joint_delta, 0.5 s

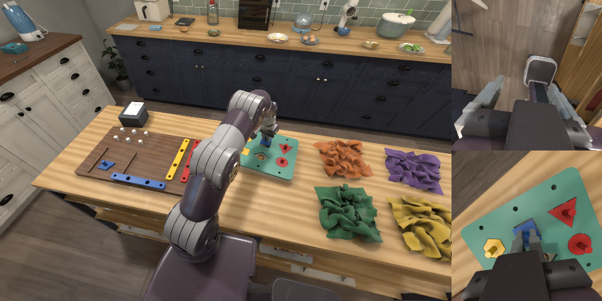R joints 107 46 20 65 -6 32 15, -116 -723 80, -14 -25 -96, -89 45 1, 15. L joints 10 -2 18 128 0 36 -10, 316 231 187, 0 0 -100, 0 -100 0, 94. Torso joints 722. Base. Head -78 51. Camera -45 -76 752, 13 -61 -78, -98 -21 0

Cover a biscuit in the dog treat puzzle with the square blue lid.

R504512498491510502489493 B500500500
